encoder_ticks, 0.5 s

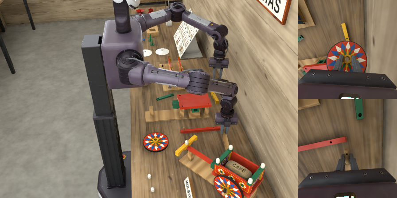R joints 91 26 -127 74 -54 10 -123, 549 -199 36, 0 0 -100, 99 -11 0, 14. L joints 97 24 -110 71 -71 19 34, 576 127 169, -5 -14 -99, 97 -26 -1, 26. Torso joints 804. Base. Camera 142 -1282 1153, 1 79 -62, 100 -5 -5
3087,2340,600,2891,1428,2165,654,14,3157,2324,798,2858,1235,2264,2430,26,804,0,0,2048

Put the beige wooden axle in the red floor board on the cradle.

3150,2428,698,2969,1296,2156,973,0,3157,2324,798,2857,1235,2265,2430,0,804,0,0,2048
